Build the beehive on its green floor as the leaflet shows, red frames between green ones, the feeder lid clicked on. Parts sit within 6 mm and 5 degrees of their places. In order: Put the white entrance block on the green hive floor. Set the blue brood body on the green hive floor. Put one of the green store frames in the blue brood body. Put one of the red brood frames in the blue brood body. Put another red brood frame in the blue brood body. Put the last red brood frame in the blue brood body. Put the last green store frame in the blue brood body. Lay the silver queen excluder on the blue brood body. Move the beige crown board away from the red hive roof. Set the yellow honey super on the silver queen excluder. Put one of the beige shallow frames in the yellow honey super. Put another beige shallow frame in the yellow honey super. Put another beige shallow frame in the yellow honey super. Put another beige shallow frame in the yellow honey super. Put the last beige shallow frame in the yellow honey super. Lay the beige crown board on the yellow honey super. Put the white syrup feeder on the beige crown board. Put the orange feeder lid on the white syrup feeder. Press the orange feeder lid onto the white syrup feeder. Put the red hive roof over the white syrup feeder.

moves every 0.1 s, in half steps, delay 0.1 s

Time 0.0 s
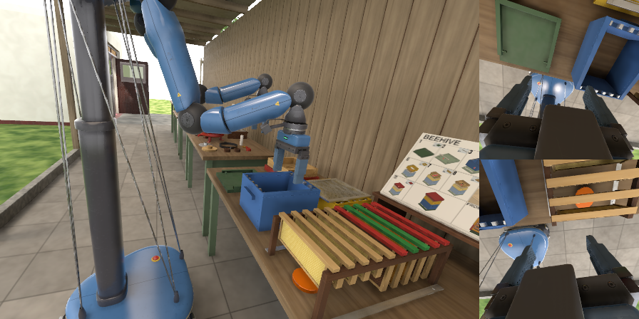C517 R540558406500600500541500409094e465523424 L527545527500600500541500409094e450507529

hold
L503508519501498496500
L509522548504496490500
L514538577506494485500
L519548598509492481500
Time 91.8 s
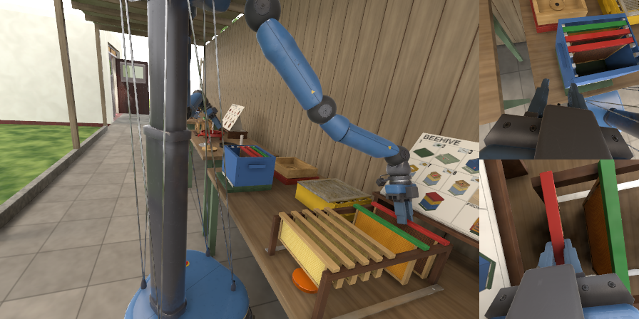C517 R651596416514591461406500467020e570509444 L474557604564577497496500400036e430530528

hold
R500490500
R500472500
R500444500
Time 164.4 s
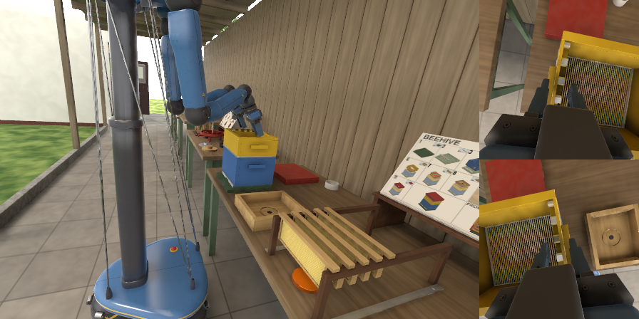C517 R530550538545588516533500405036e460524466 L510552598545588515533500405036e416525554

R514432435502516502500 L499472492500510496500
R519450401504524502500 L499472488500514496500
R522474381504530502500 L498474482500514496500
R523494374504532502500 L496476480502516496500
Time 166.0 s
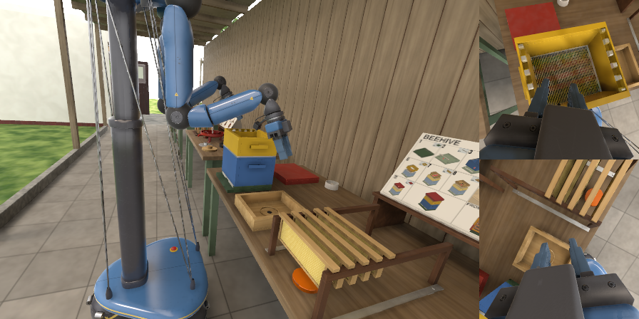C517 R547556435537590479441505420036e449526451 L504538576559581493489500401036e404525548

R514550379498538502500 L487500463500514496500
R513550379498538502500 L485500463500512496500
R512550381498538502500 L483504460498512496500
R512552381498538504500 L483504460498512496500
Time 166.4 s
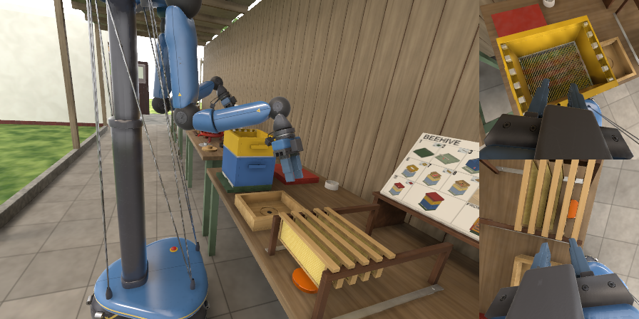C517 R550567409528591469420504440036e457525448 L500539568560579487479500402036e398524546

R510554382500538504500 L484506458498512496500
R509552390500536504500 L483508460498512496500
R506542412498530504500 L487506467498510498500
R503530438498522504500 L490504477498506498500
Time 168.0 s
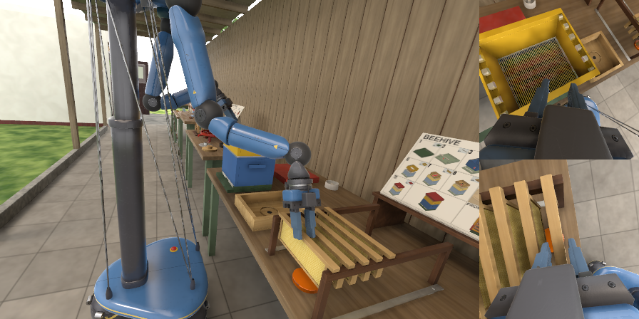C517 R552594381514591461405500467033e474521438 L496541558561576480470499405036e389522544

hold
R500500500
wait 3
R500498500500500500467
hold
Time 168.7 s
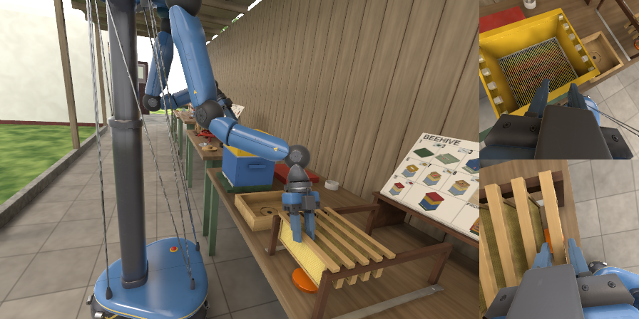C517 R552596382514591461405500467033e475521438 L496541558561576480470499405036e389522544

hold
hold
hold
hold
R500494500
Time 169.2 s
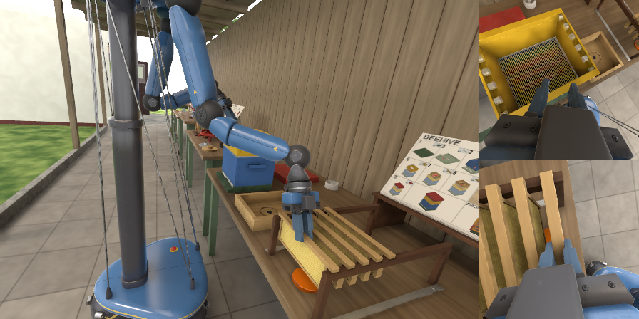C517 R552596382514591461405500467019e475521438 L496541558561576480470499405036e389522544

R500472500
R500444500
R500414500
R500390502
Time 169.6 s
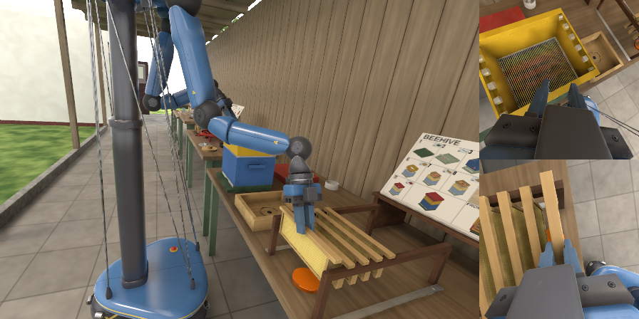C517 R553584382514591461406501467019e473522439 L496541558561576480470499405036e389522544

R501384508500498502500
R506388523500490502500
R517400556500474500500
R524416588500460500500
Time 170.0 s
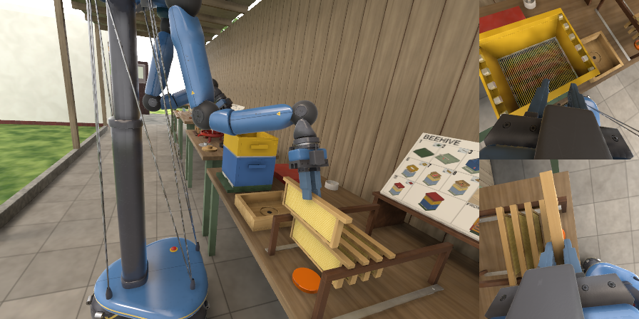C517 R554560388518591463409500458019e472522441 L496541558561576480470499405036e389522544

R527432611500450500500
R526448621500446500500
R523460628500442500500
R521464632502440502500
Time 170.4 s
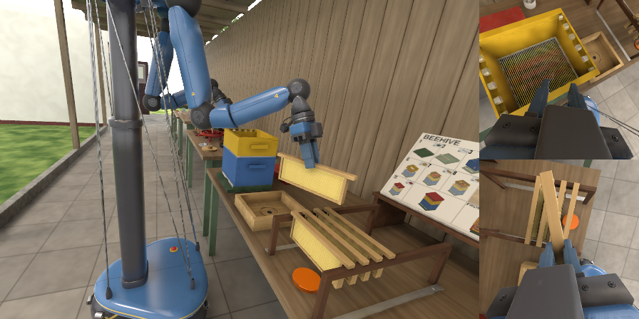C517 R560547414531591472433500426019e469523446 L496541558561576480470499405036e389522544

R519470634502438502500
R517474634502438500500
R512478636500438500500
R508480637500436500500
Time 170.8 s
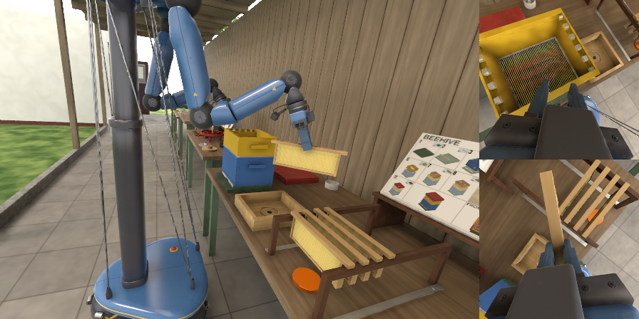C517 R563542439539591486467500405019e468524450 L496541558561576480470499405036e389522544

R504480639502436500500
R500482641502436500500
R498484640502436500500
R494484640502436500500
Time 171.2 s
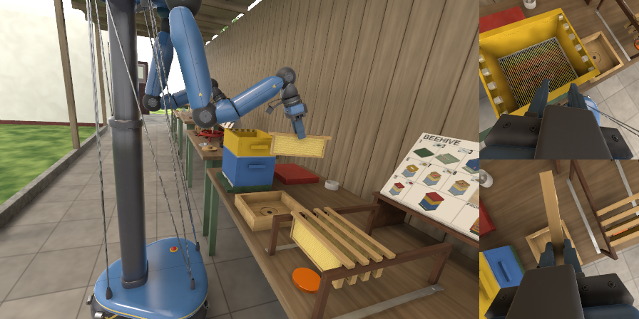C517 R563537473540591508521499402019e471523455 L496541558561576480470499405036e389522544

R490484640502436500500
R486486639500434500500
R484488639500434500500
R480488637502436500500
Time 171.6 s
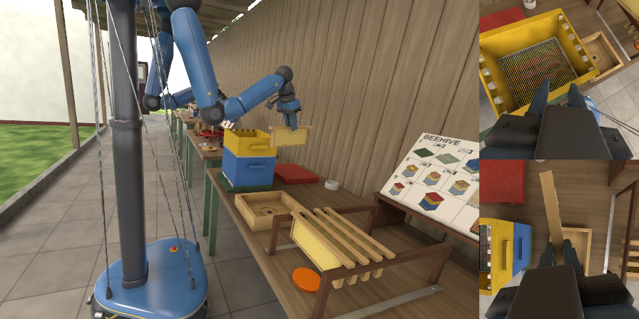C517 R561534499533591524560499420019e475521460 L496541558561576480470499405036e389522544

R474486636502436500500
R470486636502436500500
R466488634500436500500
R463488631500438500500
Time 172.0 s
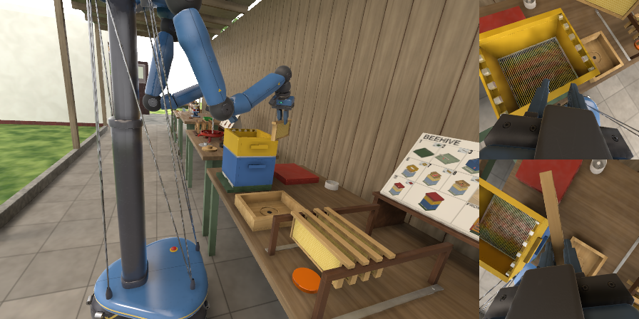C517 R554532532516591537593499462019e485515473 L496541558561576480470499405036e389522544

R459488631502438500500
R455488629502438500500
R451488626500440500500
R450488616500444500500
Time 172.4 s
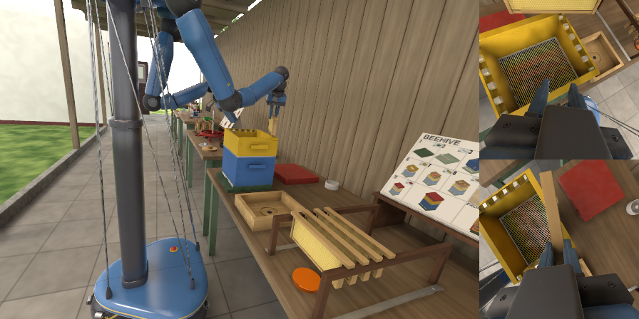C517 R544529560497592540600500508019e491507488 L496541558561576480470499405036e389522544

R454490592502454500500
R464492565502468500500
R481496532500484500500
hold
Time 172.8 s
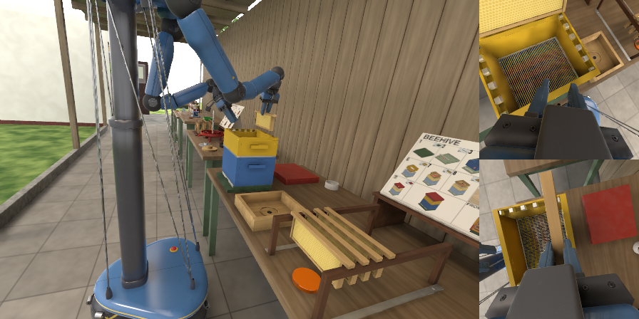C517 R537528575487592538595500532019e492500497 L496541558561576480470499405036e389522544

hold
R500498498
hold
hold
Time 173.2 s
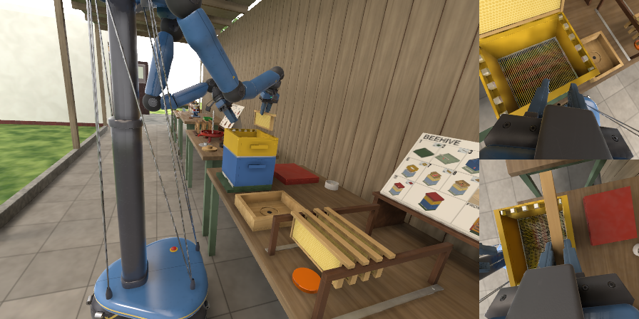C517 R537528575487591538595500533019e492500497 L496541558561576480470499405036e389522544

R498524502502500502500
R496560500
R496586498504500502500
R498594500506500503500
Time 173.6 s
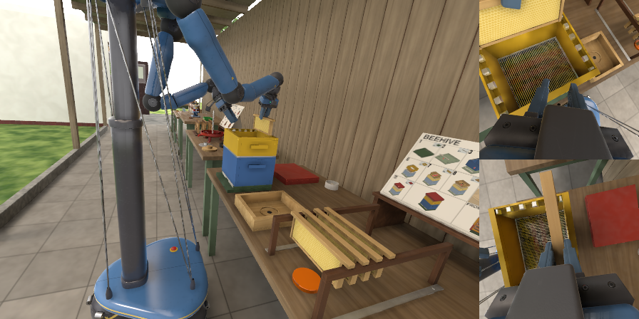C517 R536537575486591539594501533019e492501496 L496541558561576480470499405036e389522544

R500584500
R500568500
R500546498
R502526496
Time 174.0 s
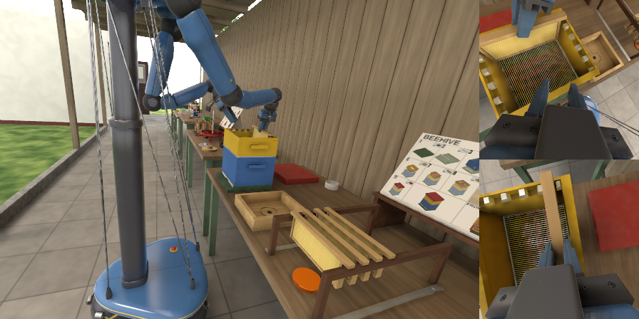C517 R536555575485590541594501533019e490504493 L496541558561576480470499405036e389522544

R502518496498500500500
R502516498496500498500
R500514500496500498500
R500510500
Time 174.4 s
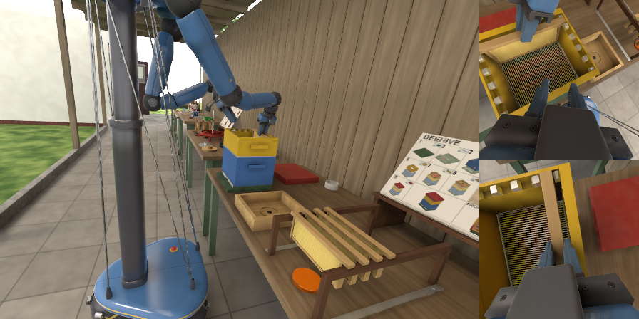C517 R537559575486591540594501533019e490504493 L496541558561576480470499405036e389522544

R500504502
hold
R498502500
hold
R498502500500500502510
R498502500500500502505
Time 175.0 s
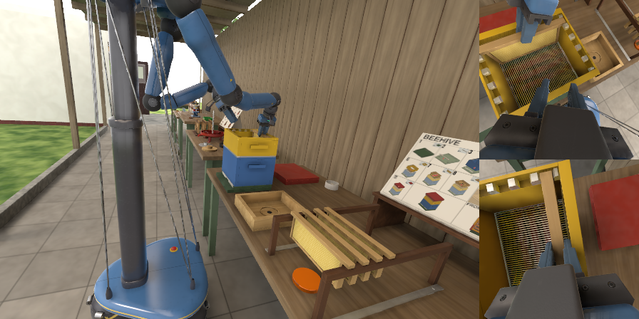C517 R537559575486591539595500533019e490504494 L496541558561576480470499405036e389522544

hold
hold
hold
R500478500
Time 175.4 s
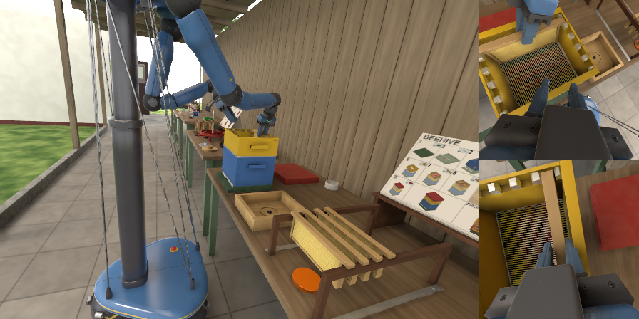C517 R536560575486591539594501533024e490503494 L496541558561576480470499405036e389522544

R500444500
R505418488500506498500 L500498500
R511408467500516500500
R519420437500532500500
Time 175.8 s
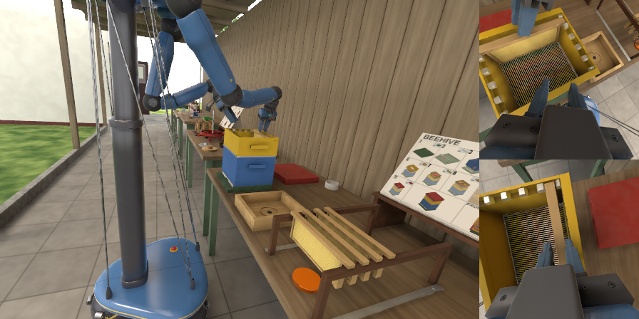C517 R537546573488591540596500529024e490505492 L496540558561576480470499405036e390522544

R530440406500546500500
R534462385502556500500
R535482377502560500500
R535496375500562500500
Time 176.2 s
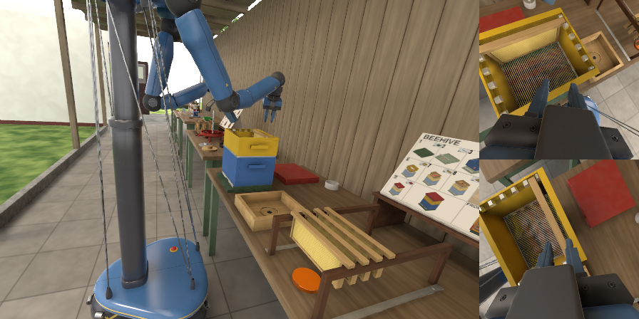C517 R543535555500591542600500499024e486512482 L496540558561576480470499405036e390522544

R533504374498562500500
R531510374498562500500
R531516372500562500500
R529520372500562500500
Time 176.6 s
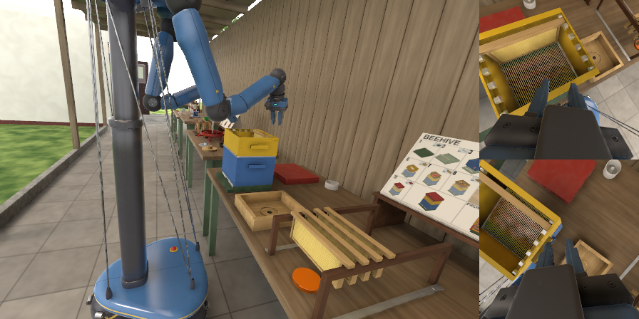C517 R551535524522590537586500449024e476520466 L496540558561576480470499405036e390522544

R527524370498562500500
R525526372498562500500
R523528372498562500500
R521532371498560500500
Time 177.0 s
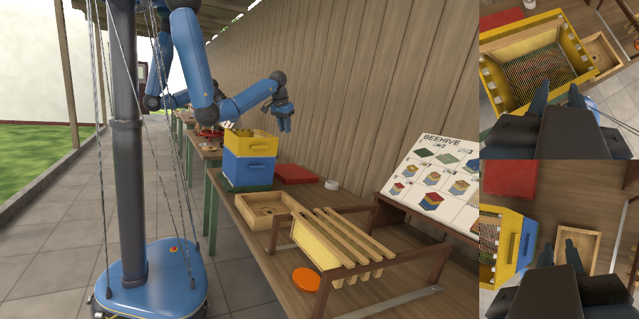C517 R557540496536591523554500416024e468523457 L496540558561576480470499405036e390522544

R519534371498560500500
R517536371498560500500
R515538371498560500500
R513540371500560500500
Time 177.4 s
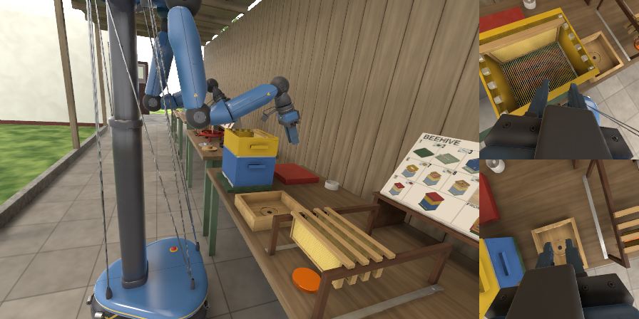C517 R560547472542591507517500401024e463524454 L496540558561576480470499405036e390522544

R513540373500560500500
R511544374498560500500
R509544374498558500500
R507546374498558502500
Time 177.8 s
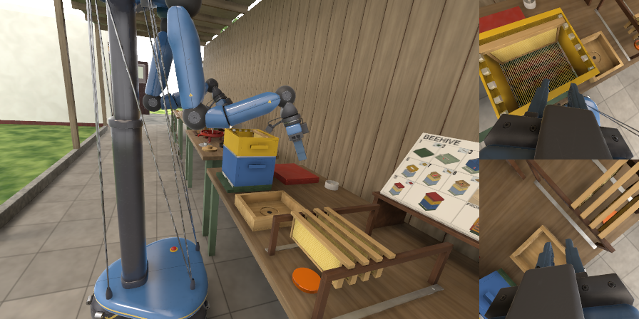C517 R563556444540591488472500404024e462525451 L496540558561576480470499405036e390522544

R505546376500558502500
R503548376500558500500
R503550376498558500500
R500550380498558500500
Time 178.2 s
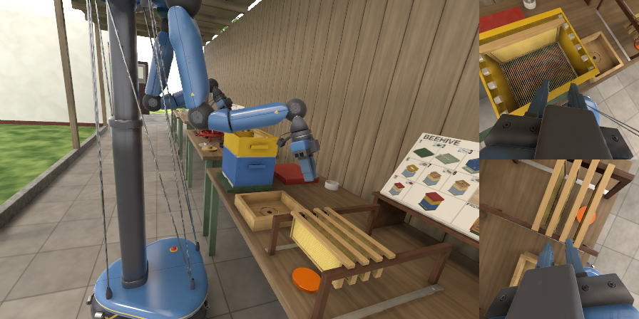C517 R564566416531591473434500425024e468523447 L496540558561576480470499405036e390522544

R498550383500556500500
R497546399500548500500
R497536423500536500500
R496522453500522500500
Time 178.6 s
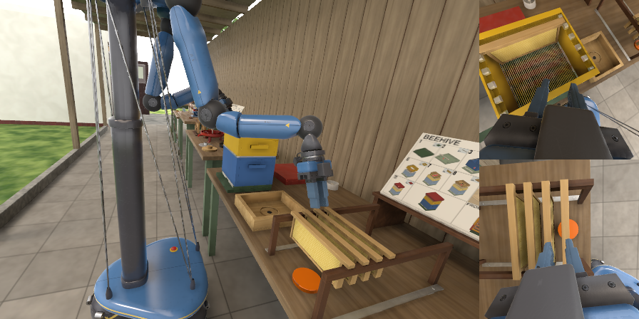C517 R564577390516591463408500461024e480519439 L496540558561576480470499405036e390522544

R498508482
hold
hold
R500504500500500500510
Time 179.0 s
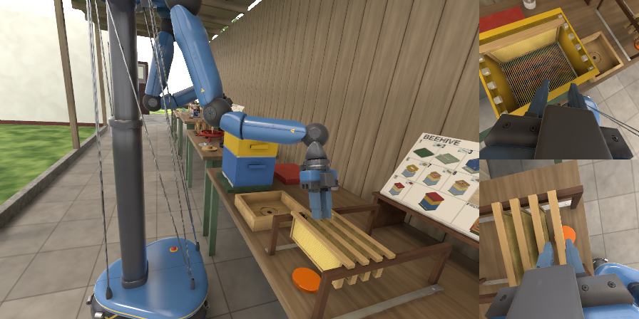C517 R563579385514591462406500467024e481519438 L496540558561576480470499405036e390522544

R500524500
R500546498
R500556498
R500554500
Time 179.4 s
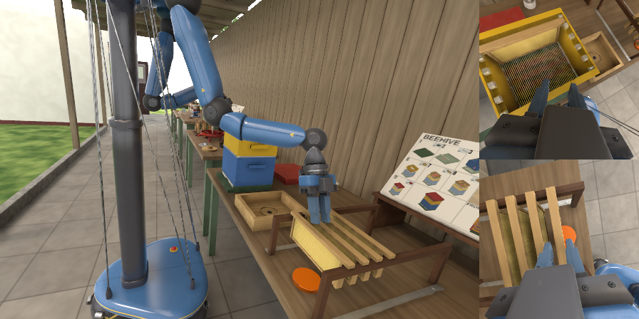C517 R563585385513591462406500467032e482518437 L496540558561576480470499405036e390522544

R500544502
R500532502
R500518500
hold
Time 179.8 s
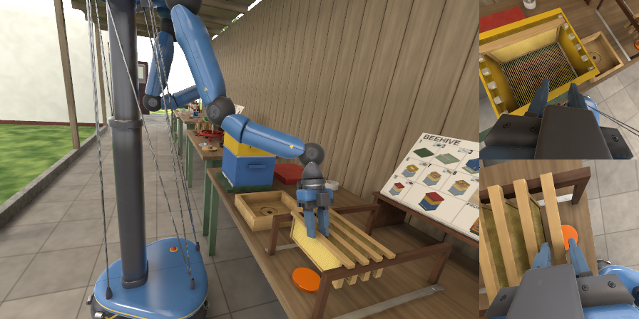C517 R563595385513591462406500467034e485517436 L496540558561576480470499405036e390522544

hold
hold
R500498500500500500466
hold
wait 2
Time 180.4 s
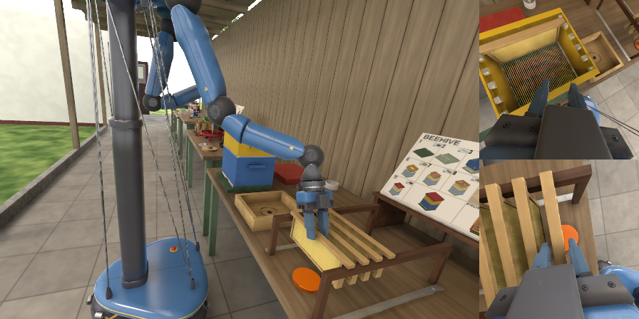C517 R563596385513591462406500467034e485517436 L496540558561576480470499405036e390522544

hold
hold
R498496500
R500476500
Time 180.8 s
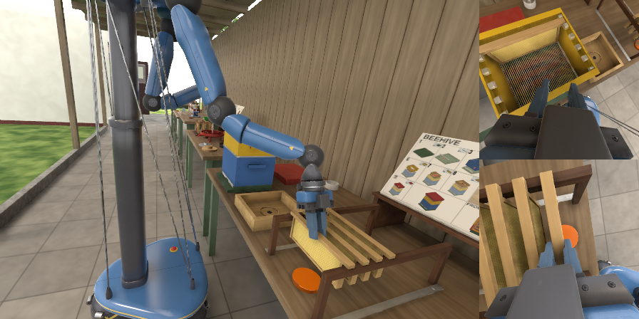C517 R564595385513591462406500467019e485517436 L496540558561576480470499405036e390522544

R500448500
R500416500
R498394502
R499382506
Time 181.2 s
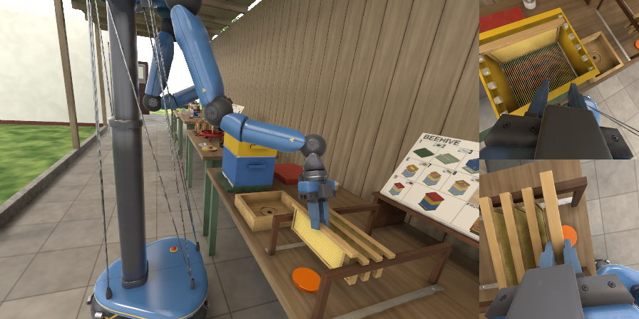C517 R564585385514591462406500467019e482518437 L496540558561576480470499405036e390522544

R503380516500496500500
R504390545500486500500
R508404575500476502500
R508422599498466502500
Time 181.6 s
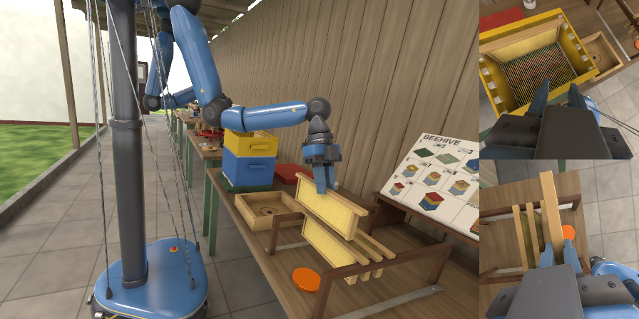C517 R564557392517591463408501460019e480520441 L496540558561576480470499405036e390522544

R506438613500460500500
R505454623500456500500
R505462627500454500500
R503470629500452502500
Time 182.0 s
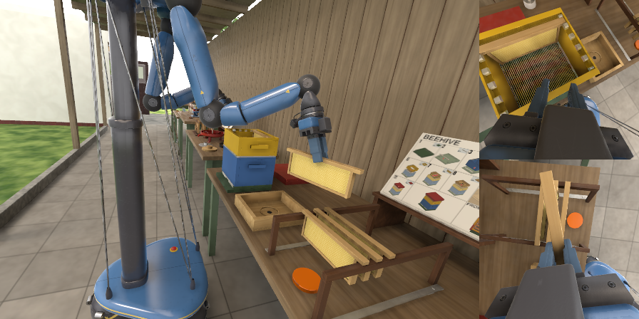C517 R565544418527591469425500434019e476521448 L496540558561576480470499405036e390522544

R501474633500450502500
R498478634502448500500
R496482634502446500500
R492484634500444500500
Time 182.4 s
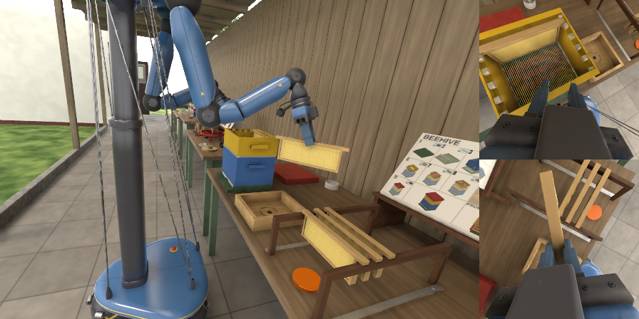C517 R565538447536591481455500411019e473522453 L496540558561576480470499405036e390522544

R490486636502444500500
R488488635502442500500
R486488635500440500500
R482488637500438500500
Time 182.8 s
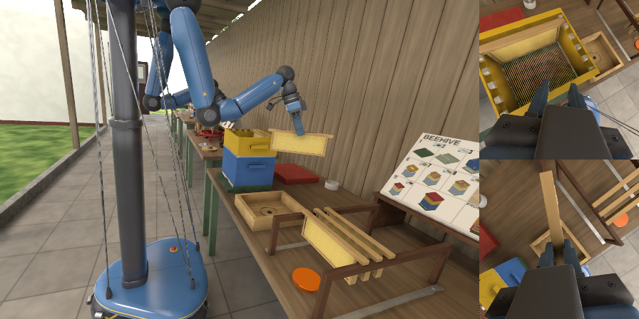C517 R563535472541591496491500400019e473522457 L496540558561576480470499405036e390522544

R480490637502438500500
R476492636502436500500
R473492632500434502500
R471492628500434502500
